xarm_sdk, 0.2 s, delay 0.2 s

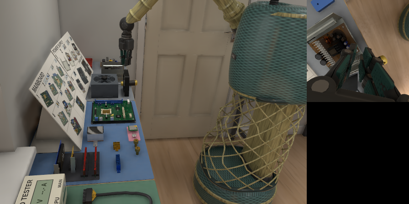R 789 -225 118, 0 0 -100, -76 65 0, 17. Base. Camera 808 1332 638, -12 -88 -45, -99 10 7
arm.set_servo_cartesian([789.4, -225.2, 118.0, -179.8, -0.1, -130.9])
arm.set_gripper_position(127)
base.move(0.0, 0.0, 0.0)

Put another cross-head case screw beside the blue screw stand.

arm.set_servo_cartesian([788.7, -223.1, 83.7, -179.9, -0.1, -130.8])
base.move(0.1, 0.0, 0.0)
